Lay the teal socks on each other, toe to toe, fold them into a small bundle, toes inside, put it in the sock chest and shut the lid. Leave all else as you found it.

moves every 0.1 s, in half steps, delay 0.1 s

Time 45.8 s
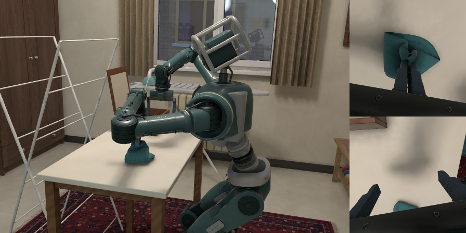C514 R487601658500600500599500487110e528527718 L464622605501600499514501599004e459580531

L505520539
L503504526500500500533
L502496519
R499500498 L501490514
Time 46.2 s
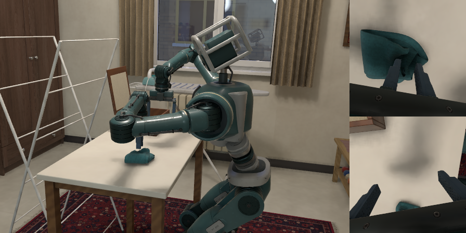C514 R487601658500600500599500486110e528527717 L464623611500600499514501599041e457581538

R495500491 L499464496e499476498
R491500479 L496436472500500500510e503444472
R486500460e483490488 L495430448e512440447
R478500443e459490454 L494440434500500500512e521450433
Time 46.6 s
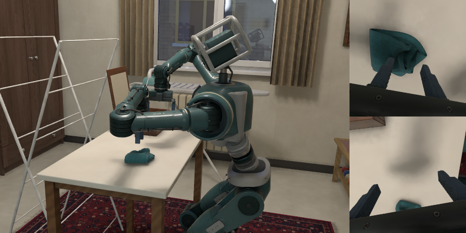C514 R485601652499600500599500486110e525526714 L464611604500600500514500599057e458572533

R472502428e449490438 L493454419e530470421
R467500419e444486429 L489458412500500500511
R468504413e445494426 L493468407
R466506415e448500424 L492472405500500500505
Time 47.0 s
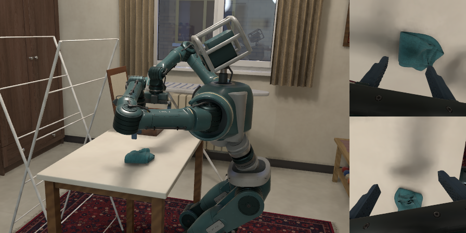C514 R479601637500600501599500486110e514524699 L463603588500600500514500599072e466568516

R466508415e451506424 L490478403
R466510415e455510423 L491482401499500498504
R466512415e460514422 L492488402
R466514415e464518422 L491490401497500500505
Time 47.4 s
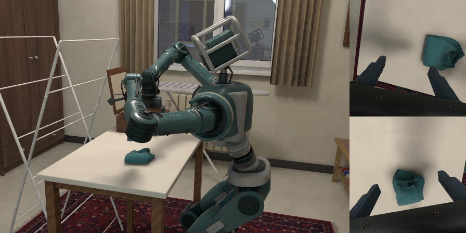C514 R472603619500600501599500486110e504526682 L461599567500600500514500599081e480569499

R467514416e467522422 L491490401
R467514416497500500500e470526422 L491488401500500500504
R467514416e475528420 L489488402500500500500
R470512422 L491490408
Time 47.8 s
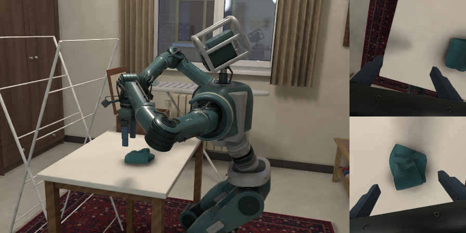C514 R465606601500600500599500486110e498531665 L460597546500600500515500599090e496571487

R480508452 L496494442
R492502483 L498498478
hold
hold
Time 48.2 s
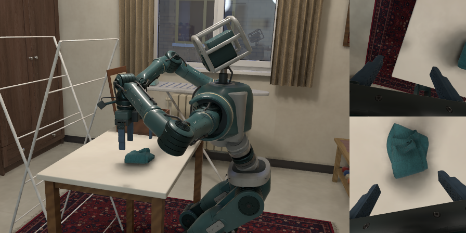C514 R463607595500600500599500486110e497534659 L459596538500600500515500599090e502572485

R507530515
R512562529
R513572530
R510564520
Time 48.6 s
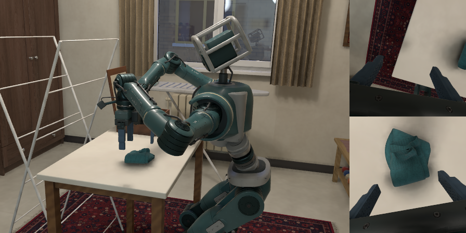C514 R465617599500600500599500486110e495536662 L459596538500600500514500599090e502572485

R508560514
R506558511
R503556508
R501550502500500500460
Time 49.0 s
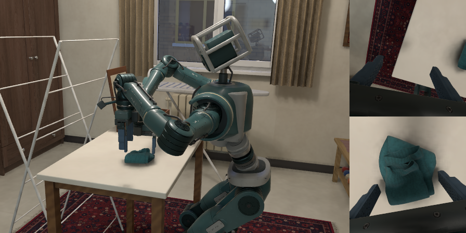C514 R466630602500600500599500486110e493541663 L459596538500600500514500599090e502572485

R500536500500500500460
R500518500500500500460
R500506500500500500460
R500502500500500500490
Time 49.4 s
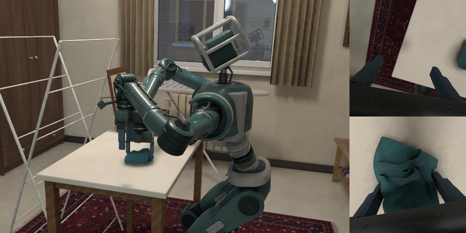C514 R466634601500600500599500486080e491543662 L460596538500600500514500599090e502572485

R500502500500500500490
R500502500501500502490
R500502500501500502490
R498502501500500500490
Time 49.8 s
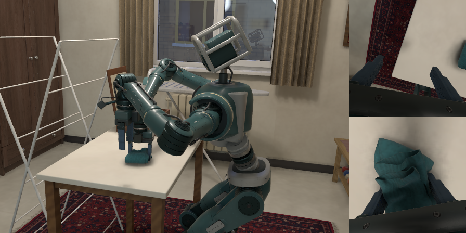C514 R466634601500600500599500486063e491543662 L460596538500600500514500599090e502572485

R498502501500500500490
R498502501500500500490
R500502500501500502490
R500502500501500502490
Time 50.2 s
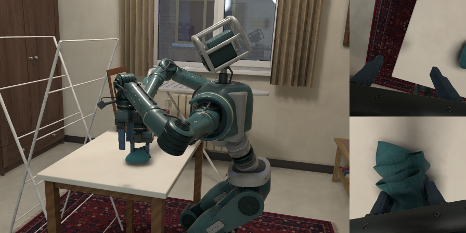C514 R466634601500600500599500485044e491543662 L460596538500600500514500599090e502572485

R500502500500498500490
R498502501500498500490
R498502501500500500490
R500502500500500500490
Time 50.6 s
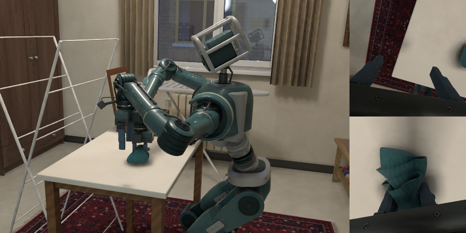C514 R466634601500600500599500486026e491543662 L460596538500600500514500599090e502572485

R500504500500500500490
R499484508500500500490
R499448521501500502490e517462522
R498424537501500502490
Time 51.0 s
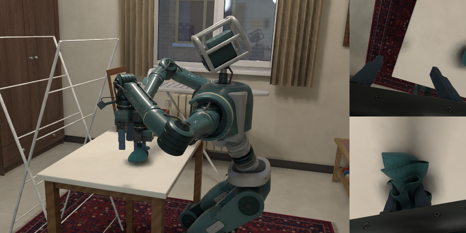C514 R466628604500600500599500486017e493540664 L459596538500600500514500599090e502572485

R498418550500500500491
R500426561500500500491
R498430572500500500491
R499434582500502500491
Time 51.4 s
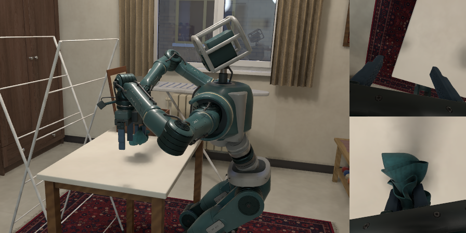C514 R465612618499600500599500486017e499531677 L459596538500600500514500599090e502571485

R496440592
R497450599e544478575
R497456604
R499464605502502499500
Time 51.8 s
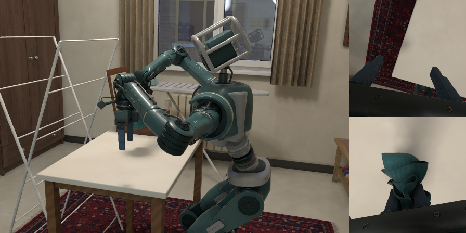C514 R465601639500600499599500486017e507527695 L459596538500600500514500599090e502571485

R496474608
R496486608503504500500
R496494612503506500500e547510563
R498498614e548512559
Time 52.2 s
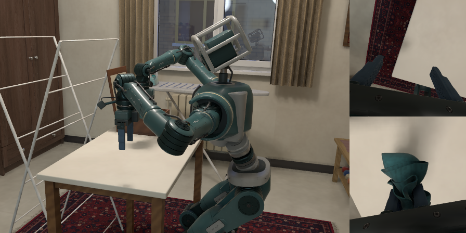C514 R464599662500600500599500483017e517529710 L459596538500600500514500599090e502571485

R498500614500506500500e547518557
R496502612500506500500e545522554
R496502615500506500500e543524548
R498502614502506499500
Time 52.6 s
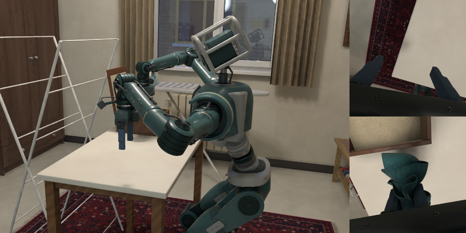C514 R463599686500600499598500480017e526533722 L459596538500600500514500599090e502571485

R498500614503506500500
R498502614503506500500e531538539
R496502615500506500500e528540536
R498502614500506500500
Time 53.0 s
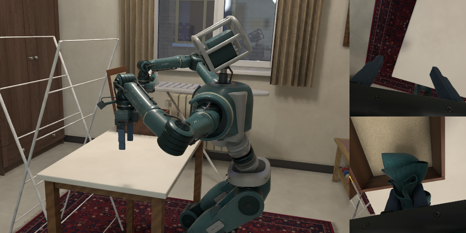C514 R462600710500600499597500476017e533541730 L459596538500600500514500599090e502571485

R496500612501506502500
R498500588503506500500
R499502544
R500500510
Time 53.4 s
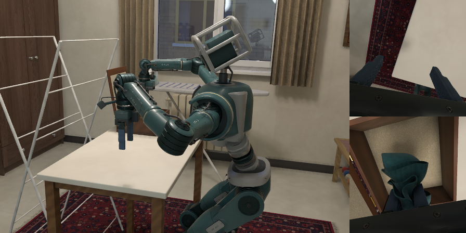C514 R461600725500600500597500474017e536545733 L459596538500600500514500599090e502571485

hold
hold
hold
R500538497
R502574496e500538516
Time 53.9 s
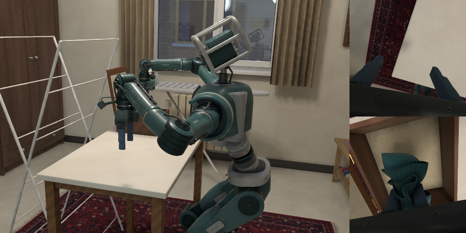C514 R461602724500600501597500474017e536546733 L460596538500600500514500599090e502571485

R503588498
R503580498498502501500
R505574496
R503570498
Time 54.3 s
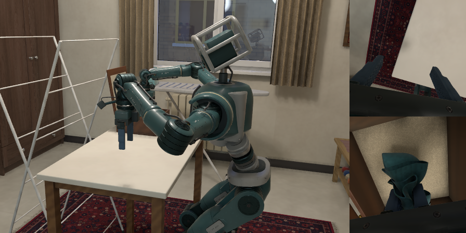C514 R462620724500600500597500474017e535553736 L459596538500600500514500599090e502571485

R502562499
R500550500500500500540
R500530500500500500540
R500510500500500500540
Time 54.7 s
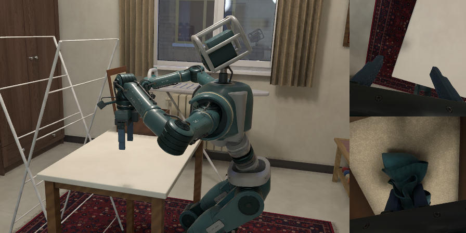C514 R462630724500600500597500474036e534557737 L459596538500600500514500599090e502571485

R500500500500502500540
R500500500500500500540
hold
hold
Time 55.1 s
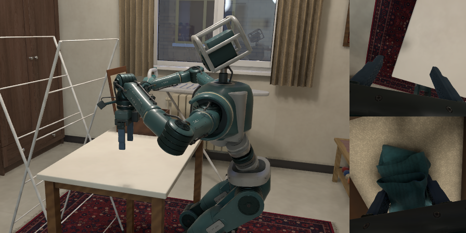C514 R462631724500600500597500474067e534557737 L459596538500600500514500599090e502571485

hold
hold
hold
hold
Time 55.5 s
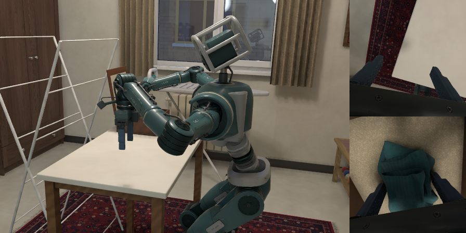C514 R462631724500600500597500474085e534557737 L459596538500600500514500599090e502571485

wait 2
R500456500e508480497
R500414500e513464495
R497392500501500504500
R496398501501500507500
